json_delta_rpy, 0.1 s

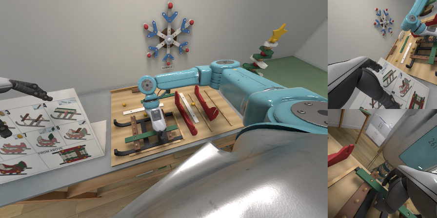R 328 -158 72, 2 1 -100, -95 30 -2, 12, tips 17 28 107, 18 65 108, 6 45 63. L 479 157 295, 0 -1 -100, -70 71 0, 96, tips 15 12 123, 21 -106 124, 4 -106 125. Base. Head -35 52. Camera 131 -43 532, 51 -35 -79, -57 -82 0

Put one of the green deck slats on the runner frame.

{"right": {"grip": 0.18, "thumb": {"thumb_x": -0.9, "thumb_y": -2.5, "thumb_z": -0.2}, "index": {"index_x": -0.9, "index_y": 2.5, "index_z": -0.3}, "middle": {"middle_x": 0.0, "middle_y": -1.0, "middle_z": 4.0}}}
